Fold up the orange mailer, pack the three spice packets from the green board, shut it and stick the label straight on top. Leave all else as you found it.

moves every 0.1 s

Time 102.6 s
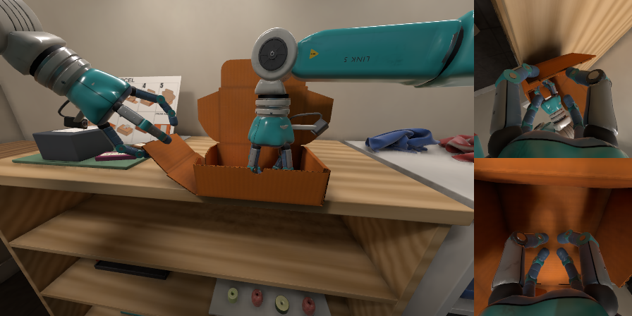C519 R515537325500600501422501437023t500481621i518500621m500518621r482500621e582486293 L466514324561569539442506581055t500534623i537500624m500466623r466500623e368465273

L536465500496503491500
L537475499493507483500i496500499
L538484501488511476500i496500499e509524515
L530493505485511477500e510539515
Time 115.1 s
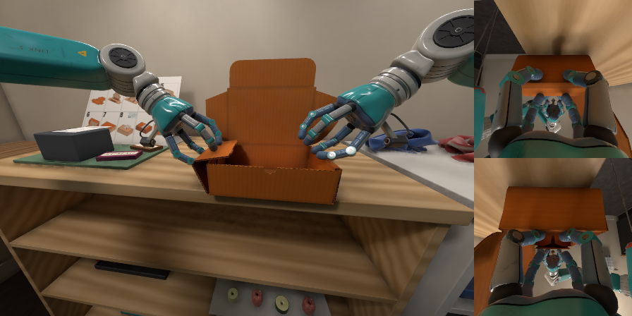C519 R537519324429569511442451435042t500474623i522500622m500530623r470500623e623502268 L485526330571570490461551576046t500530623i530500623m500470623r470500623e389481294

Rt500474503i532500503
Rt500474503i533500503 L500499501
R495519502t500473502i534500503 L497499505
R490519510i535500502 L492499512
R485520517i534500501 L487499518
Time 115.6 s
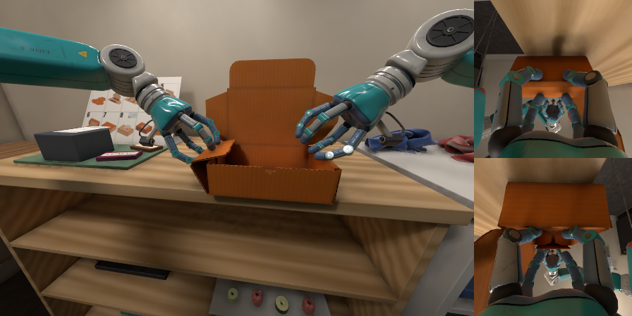C519 R535518326429569510443450435052t500464625i531500624m500530623r470500623e621502270 L483525332571570490460551576046t500529623i530500623m500470623r470500623e389482294

R484522521t500483500i529500500 L486500521
R502501501500500500500t500508498i494500499m500492498r507500498 L505501497t500501500
Rt500528495i467500494m500482494r517500494
Rt500535491i458500486m500474488r525500489
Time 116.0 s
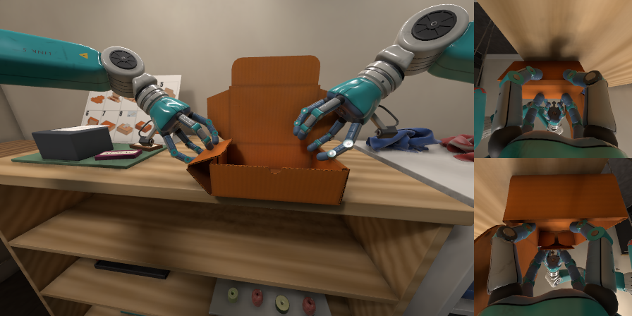C520 R534517327430571507441449437046t500463624i535500624m500522621r477500621e619500271 L483526333571570489461551576046t500530623i530500623m500470623r470500623e389482293

Ri468500486r520500490
Rt500514495i483500492m500490495r512500495
Rt500487506i520500509m500523509r479500509
Rr478500509
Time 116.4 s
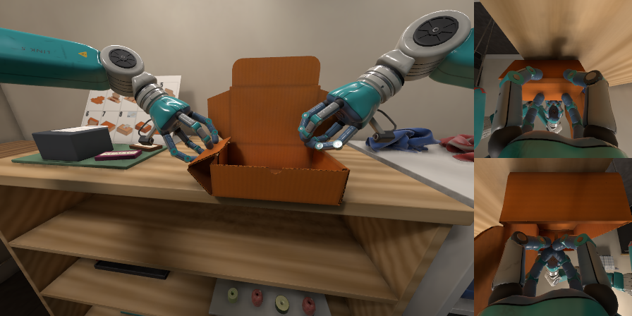C519 R534518327429570509442449436012t500484618i511500616m500510616r490500616e619501271 L482526333571570490460551576047t500530623i530500623m500470623r470500623e388481293

hold
hold
Rt500498500
R499496499t500506499i496500500m500496500r504500500
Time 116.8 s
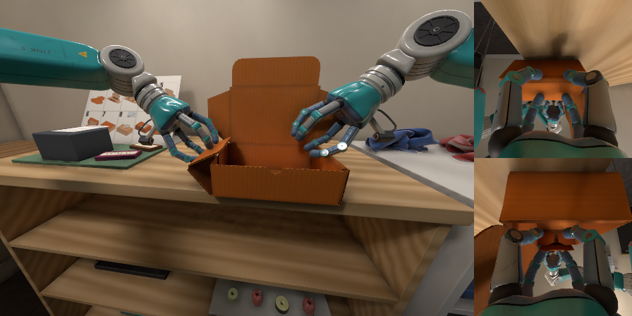C519 R534518327429570509442449436045t500471623i529500623m500529623r471500623e619501271 L482526333571570490460551576047t500530623i530500623m500470623r470500623e389481293

R498489499m500496500
R494487499499500494500t500505500i495500500m500496500
R487494498498500480500i497500499
R482501497497499469500t500509497i486500495m500486495r514500495
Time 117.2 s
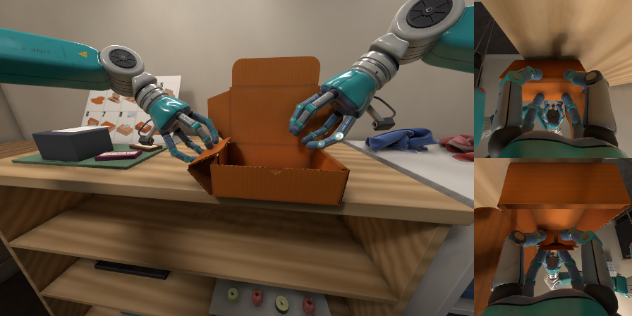C519 R531515327439579508436457436035t500477623i524500623m500525623r475500623e616494276 L482526333571570490460551576047t500530623i530500623m500470623r470500623e388481294

R482504498496500466500t500502499i497500499m500497499r503500499
R482505497496500466500t500498500i502500501m500501501r499500501
R482505497496500466500t500495502
R485510497497500472500i504500502
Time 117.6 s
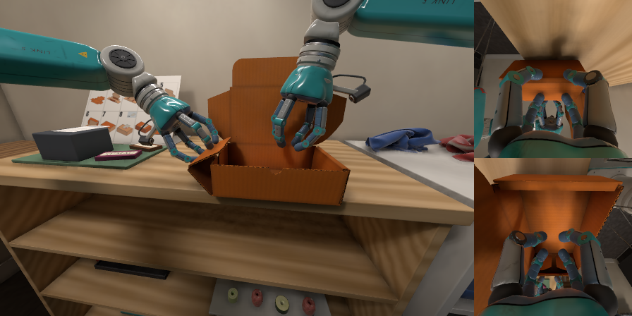C519 R524518326486599502422490438031t500478622i522500622m500522622r478500622e595480290 L482526333571570490460551576047t500530623i530500623m500470623r470500623e389481293

R492523498499500485500
R499534499
R501536499
R499530499
